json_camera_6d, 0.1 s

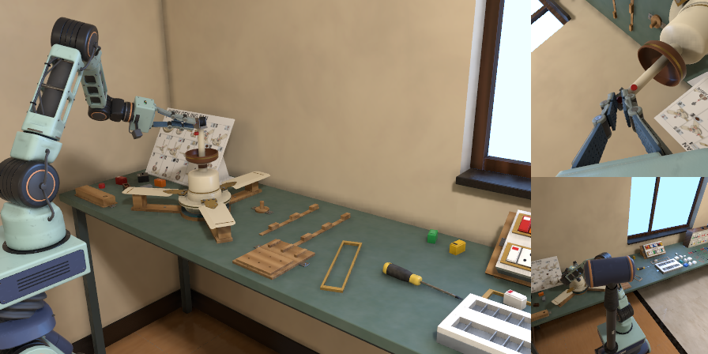R -252 -175 1711, 91 14 40, -37 73 57, 11. Base. Camera 689, -3 -95 -31
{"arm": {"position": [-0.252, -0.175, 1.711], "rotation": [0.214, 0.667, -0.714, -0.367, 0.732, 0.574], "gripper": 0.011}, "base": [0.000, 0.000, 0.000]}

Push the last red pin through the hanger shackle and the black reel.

{"arm": {"position": [-0.249, -0.176, 1.714], "rotation": [0.214, 0.668, -0.713, -0.367, 0.732, 0.575], "gripper": 0.008}, "base": [0.000, 0.000, 0.000]}
